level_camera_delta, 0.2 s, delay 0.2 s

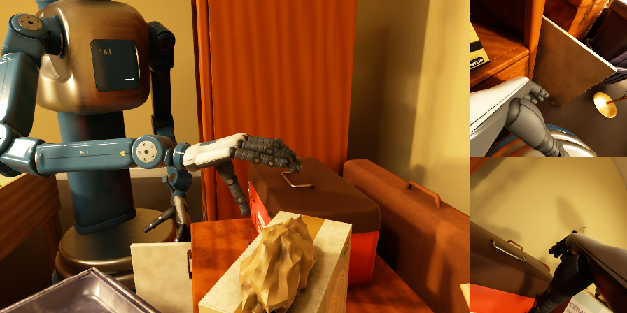R 67 287 736, 71 68 -17, 67 -73 -16, 136, tips 21 -17 175, 30 149 177, 6 149 178, -18 150 173, -40 147 146. L -323 717 1256, -64 66 -38, -74 -42 53, 136, tips 22 15 175, 30 -149 177, 6 -149 178, -18 -150 173, -40 -147 146. Camera 1071, -1 28 96, 100 3 0

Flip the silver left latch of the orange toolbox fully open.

R499475586503493512500t500501500i500500500m500500500r500500500l500500500 L500500500
